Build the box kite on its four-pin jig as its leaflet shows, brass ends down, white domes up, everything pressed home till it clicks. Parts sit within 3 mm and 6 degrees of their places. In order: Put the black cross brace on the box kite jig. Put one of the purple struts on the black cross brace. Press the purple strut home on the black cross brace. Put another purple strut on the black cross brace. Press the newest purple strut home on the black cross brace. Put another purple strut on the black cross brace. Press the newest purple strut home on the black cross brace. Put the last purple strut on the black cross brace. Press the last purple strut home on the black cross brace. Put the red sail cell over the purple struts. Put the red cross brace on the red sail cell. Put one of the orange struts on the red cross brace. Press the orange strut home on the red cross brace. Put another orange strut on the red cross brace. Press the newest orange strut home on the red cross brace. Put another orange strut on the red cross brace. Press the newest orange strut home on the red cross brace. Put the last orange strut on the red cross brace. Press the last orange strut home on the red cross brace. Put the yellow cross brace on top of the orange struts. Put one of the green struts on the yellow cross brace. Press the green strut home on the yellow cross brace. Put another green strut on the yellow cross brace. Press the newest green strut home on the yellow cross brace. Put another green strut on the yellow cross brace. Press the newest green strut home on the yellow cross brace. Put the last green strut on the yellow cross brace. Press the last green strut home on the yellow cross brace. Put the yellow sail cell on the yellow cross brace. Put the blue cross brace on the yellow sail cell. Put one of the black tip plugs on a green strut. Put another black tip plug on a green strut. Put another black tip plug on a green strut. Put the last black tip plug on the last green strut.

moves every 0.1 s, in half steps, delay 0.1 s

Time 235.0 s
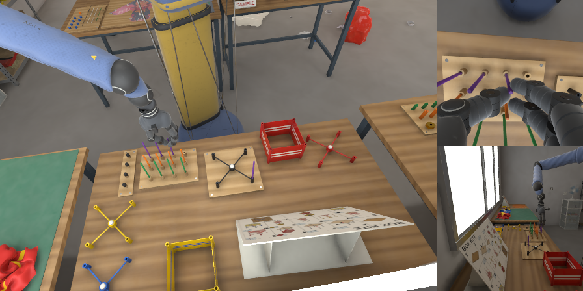C553 R436686397507599507599492514000t500489676i515509678m485508678e340539393

hold
R500494503i500495498m500498499
R500480503
R502464504
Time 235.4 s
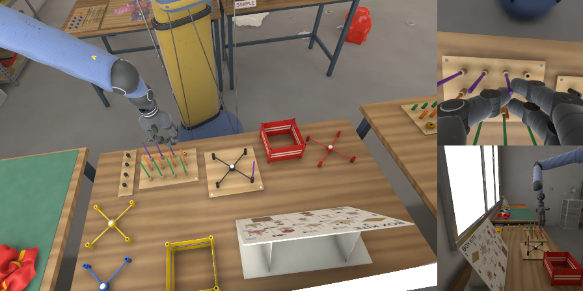C553 R435685398507599507599492514000t500490676i515509678m485506676e339539393

R505450504
R512446502
R546460503
R582478504e570498454
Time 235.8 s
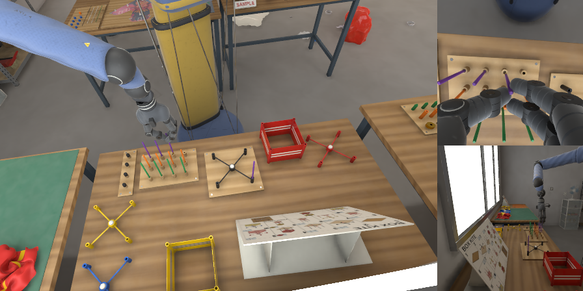C553 R437675398508599507599492514000t500490676i515509678m485506676e339536393

R603490503e596498441
R606492502
R603492505
R599490507
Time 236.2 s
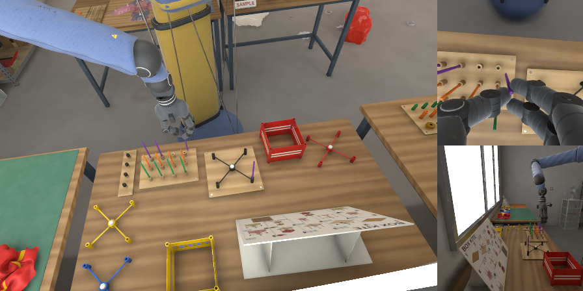C553 R459673398507599507599492514000t500490676i515509678m485506676e361536381

R600490506e598506463
R602492504e601502466
R604492504e602506471
R602492504e593506477
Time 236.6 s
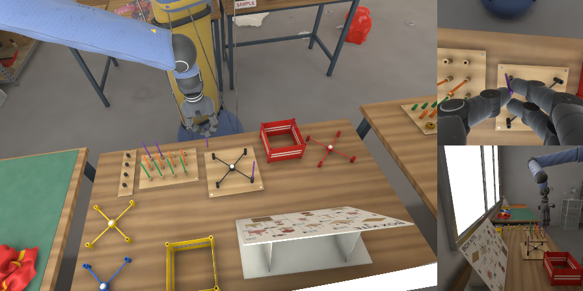C553 R480672398507599508599492514000t500490676i515509678m485506676e384537373

R602490504e592506481
R600492506e596504485
R600492506
R593494505
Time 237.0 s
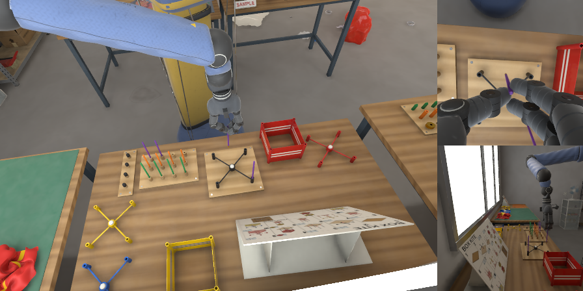C553 R502671399507599508599492514000t500490676i515509678m485506676e405538369

R563508504
R533520503
R512514502
R503502502
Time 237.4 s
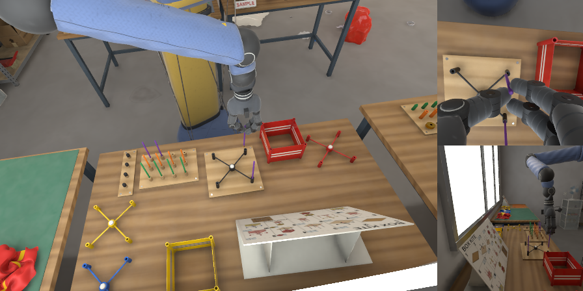C553 R515674399507599508599492514000t500490676i515509678m485506676e414541369

hold
hold
hold
R502502501
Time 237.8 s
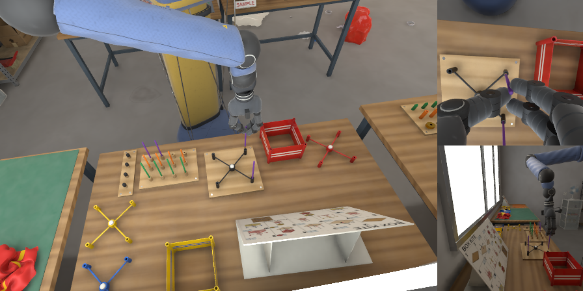C553 R515674399507599508599492514000t500490676i515509678m485506676e414541369

R503506500
R503508500
R503508500502500501500
R502508501
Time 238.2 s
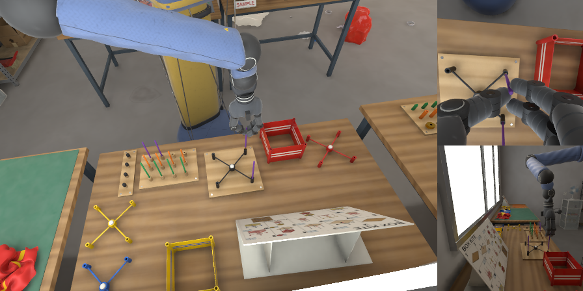C553 R515676399507599508599492514000t500490676i515509678m485506676e415542369

R502508501
R500508503t500503499i500494497
R500508503
R500508503
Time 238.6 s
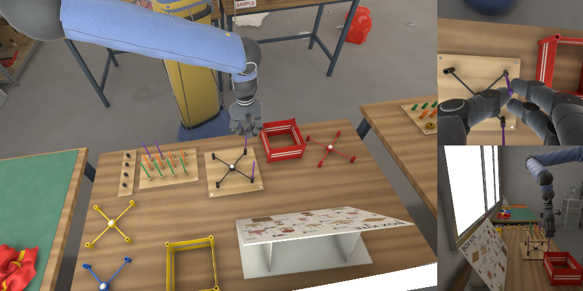C553 R515678399507599508599492514000t500490676i515509677m485506676e415544369

R500506503
R500502503
hold
R500498503
hold
Rt500502499i500496499
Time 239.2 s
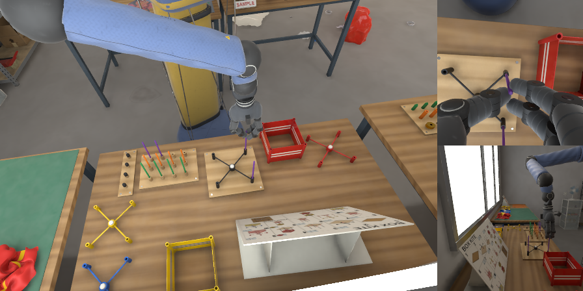C553 R515680399507599508599492514000t500490676i515509677m485506676e416545370

R500500503t500501500i500499500
Rt500499500i500501500m500501500e500500500
Rt500498500i500502500m500503500
Rt500496500i500503499m500504500
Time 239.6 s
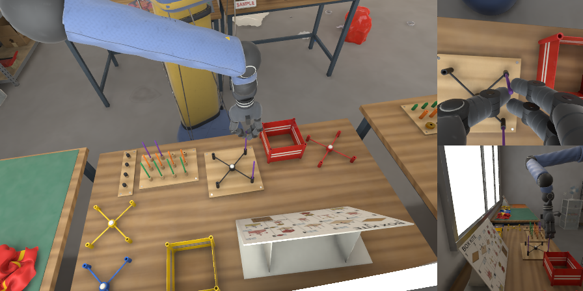C553 R515680399507599508599492514000t500488676i515510678m485507676e416544370

R500498503t500496500i500504499m500505500
R502496501t500494500i500506500m500507501
R500482503m500507502
R500468503
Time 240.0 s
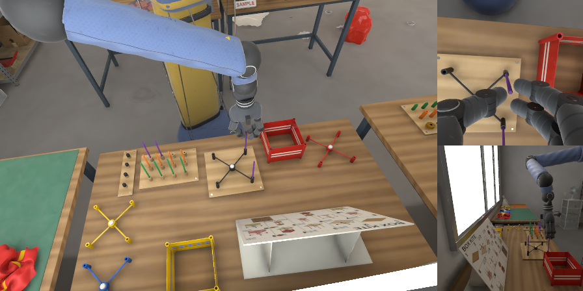C553 R515679399507599508599492514010t500482676i515516677m485514677e416544370

R504460501m500503501
R513460500m500502500e502474497
R522474497
R528490497
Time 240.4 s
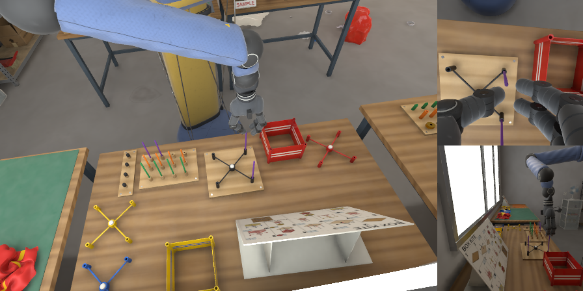C553 R517672398507599508599492514013t500481676i515517678m485517678e417539369

R520498501
hold
hold
R499496502
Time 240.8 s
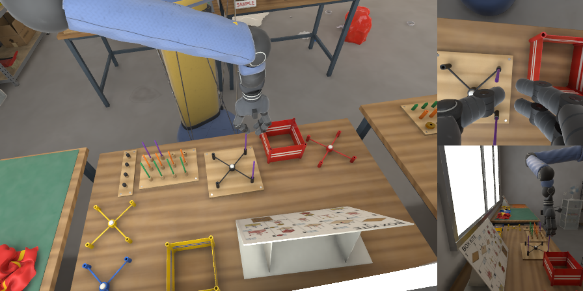C553 R520672398507599508599492514013t500481676i515517678m485517678e419539369

hold
hold
hold
R502498501
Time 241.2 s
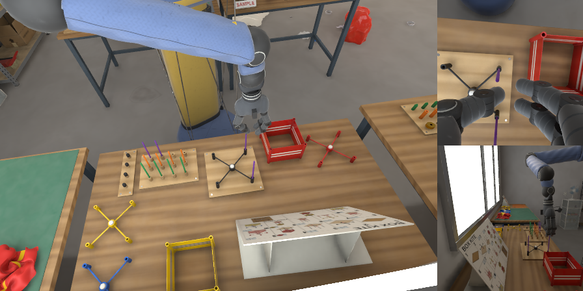C553 R520672397507599508599492514013t500481676i515517678m485517678e419539369

hold
hold
hold
R500500510
R498504524
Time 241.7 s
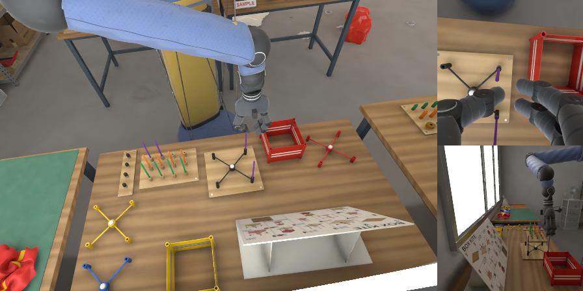C553 R520672398507599508599492514013t500481676i515517678m485517678e419540369

R496506527
R498506516
R499506507
R500506503t500499501
